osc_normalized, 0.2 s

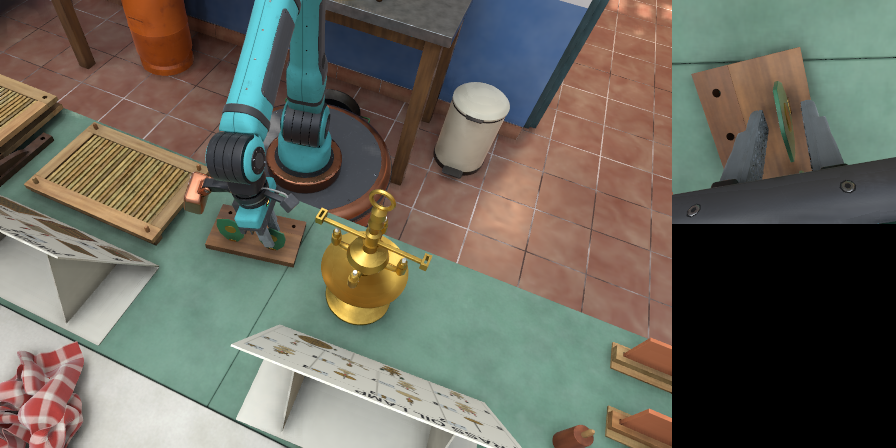R 607 139 72, -3 24 -97, 99 14 0, 30. Camera 1095 395 890, -56 -14 -81, -34 94 8

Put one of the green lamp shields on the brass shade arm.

[-0.003, 0.002, -0.002, 0.000, 0.000, 0.000, 0.97]
